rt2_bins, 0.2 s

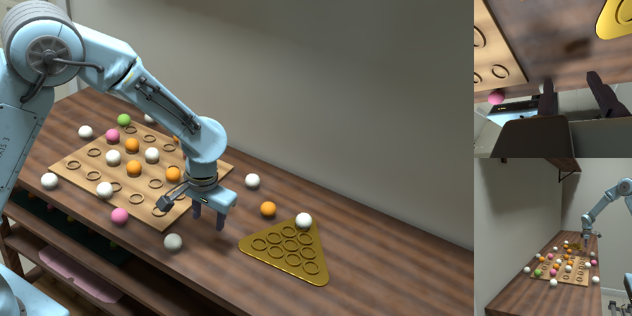R 448 -224 77, 1 0 -100, 0 -100 0, 48. Base. Camera -147 -617 758, 71 38 -59, 52 -85 8

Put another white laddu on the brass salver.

0 105 149 124 128 128 128 85 128 128 128
